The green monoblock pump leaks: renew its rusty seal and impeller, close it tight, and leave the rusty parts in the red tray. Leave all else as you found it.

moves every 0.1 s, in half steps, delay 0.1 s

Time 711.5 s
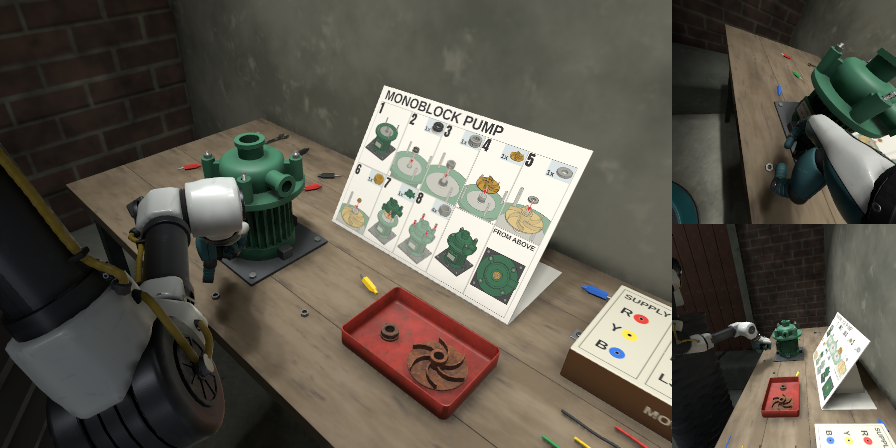C535 R446637412483599499491500600013t518527606i518567608m506543574r490540566l479539560e462580309

R498500500
hold
hold
hold
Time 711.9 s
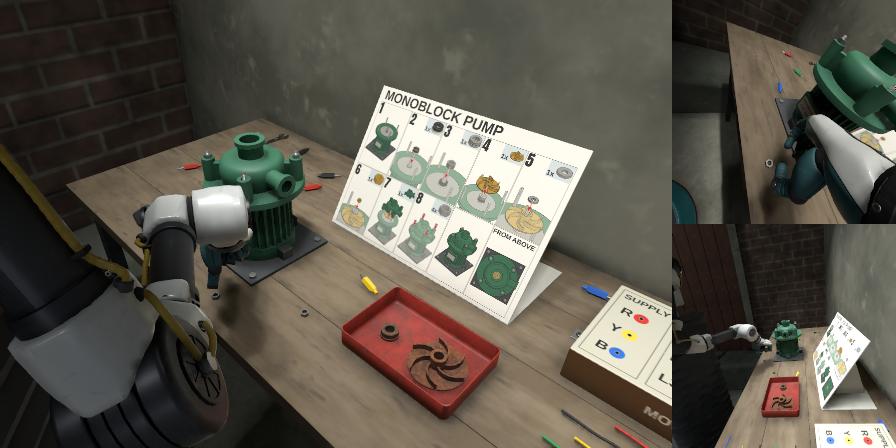C535 R447639411483599499490500600013t518527606i518567608m506543574r490540566l479539560e463580309

hold
R497500503
hold
R497498503
hold
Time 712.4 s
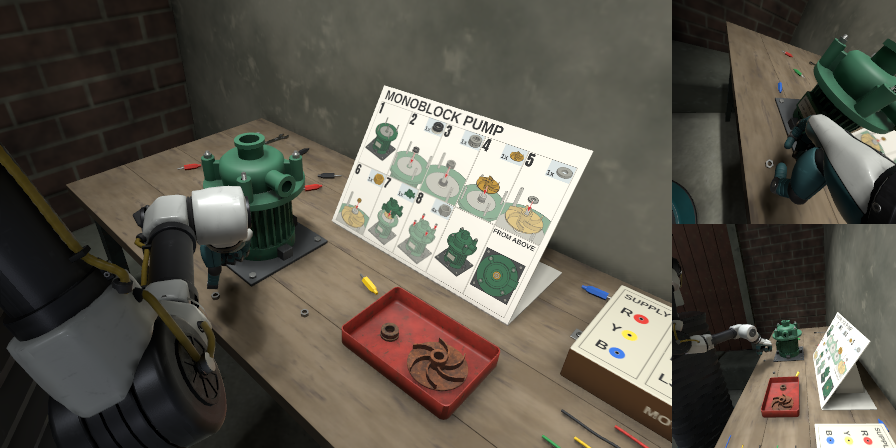C535 R447639412483599499491500600013t518527606i518567608m506543574r490540566l479539560e462580309

hold
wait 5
R494518500498500501500
R488540499
R488550499
